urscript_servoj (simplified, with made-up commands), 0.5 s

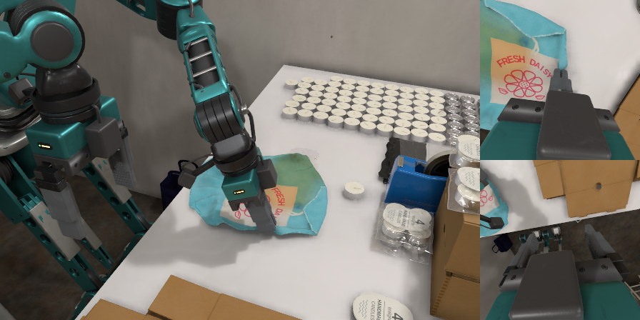R joints 88 60 -81 112 -93 94 -129, 433 -265 176, 9 -1 -100, 0 -100 1, 94. L joints 78 -13 -101 41 67 -69 75, 589 -65 21, 36 8 -93, 23 -97 0, 2. Torso joints 106. Camera 747 -584 527, -30 76 -57, 93 37 1
right: servoj([1.5313, 1.0541, -1.4210, 1.9520, -1.6183, 1.6339, -2.2493])
right: rq_move(0)
left: servoj([1.3613, -0.2233, -1.7698, 0.7123, 1.1769, -1.1957, 1.3066])
left: rq_move(249)
set_torso([0.106])

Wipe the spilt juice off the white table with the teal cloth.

left: servoj([1.3612, -0.2236, -1.7695, 0.7121, 1.1768, -1.1958, 1.3077])
left: rq_move(255)
